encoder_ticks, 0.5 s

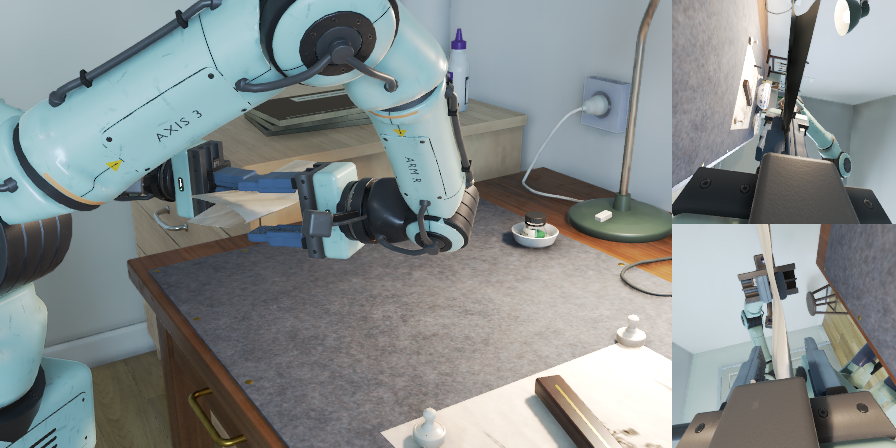R joints 89 33 49 110 33 81 -51, 237 -287 155, 21 97 -14, -3 -14 -99, 50. L joints 8 72 50 92 43 33 -43, 315 -262 150, -21 -98 0, 0 0 100, 6. Torso joints 280. Camera -534 -608 464, 89 26 -37, 27 -96 -3
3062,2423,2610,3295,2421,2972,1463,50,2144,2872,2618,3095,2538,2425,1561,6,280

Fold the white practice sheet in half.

3073,2416,2610,3309,2420,2975,1452,25,2144,2871,2618,3096,2538,2424,1561,5,280
